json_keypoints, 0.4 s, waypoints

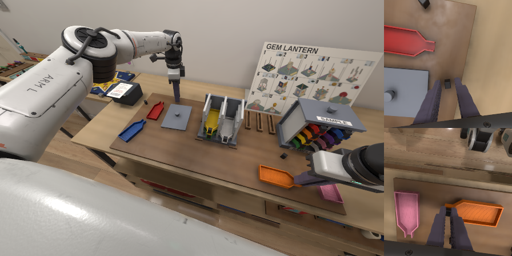R 362 -264 851, 16 0 -99, -1 100 0, 11. L 646 265 836, 0 0 -100, 94 34 0, 30. Base. Camera 143 23 1262, 60 19 -78, 31 -95 0
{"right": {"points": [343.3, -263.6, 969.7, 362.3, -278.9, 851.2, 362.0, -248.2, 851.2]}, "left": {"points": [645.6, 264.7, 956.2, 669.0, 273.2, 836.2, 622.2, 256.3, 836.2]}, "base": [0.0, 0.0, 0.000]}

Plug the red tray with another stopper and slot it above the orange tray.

{"right": {"points": [331.6, -182.0, 1030.5, 345.7, -197.9, 912.0, 353.1, -179.3, 912.0]}, "left": {"points": [644.8, 265.0, 957.8, 668.4, 273.4, 837.9, 621.6, 256.6, 837.8]}, "base": [-0.1, 0.0, 0.000]}
